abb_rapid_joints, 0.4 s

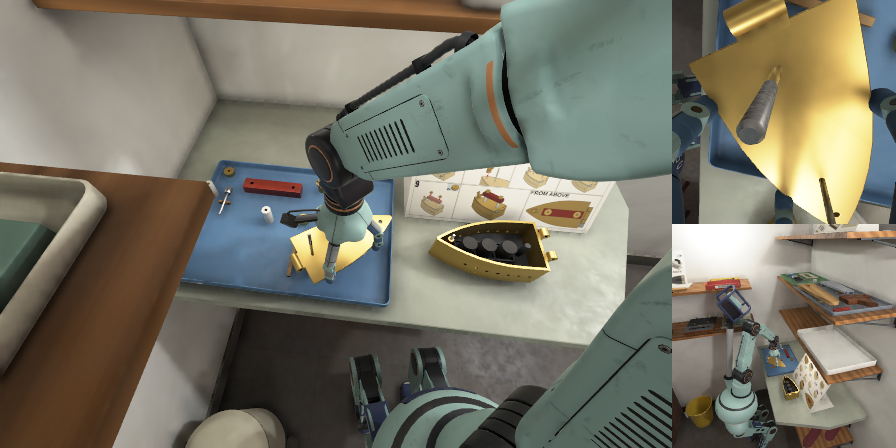R joints -27 3 124 -7 45 61, 299 158 83, -4 -2 -100, 87 -49 -3, 122, tips 0 -66 149, 68 39 145, -55 32 151. Torso joints 162. Base. Head -7 59. Camera 49 203 597, 51 -6 -86, -11 -99 0
MoveAbsJ [-27.1,3.3,124.4,-6.6,45.3,61.0], vmax, fine, tool0;
g_MoveTo 122.4;
Set_thumb [0.0,-65.6,149.2];
Set_index [67.8,38.8,145.2];
Set_middle [-55.5,31.9,150.7];
Set_torso [162.2];
Set_base [0.0,0.0,0.0];
Set_head [-6.5,58.9];

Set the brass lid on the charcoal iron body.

MoveAbsJ [-21.3,-1.8,127.5,-6.9,46.5,34.2], vmax, fine, tool0;
g_MoveTo 107.3;
Set_thumb [3.0,-53.6,150.2];
Set_index [23.5,11.3,146.2];
Set_middle [-36.6,37.9,150.7];
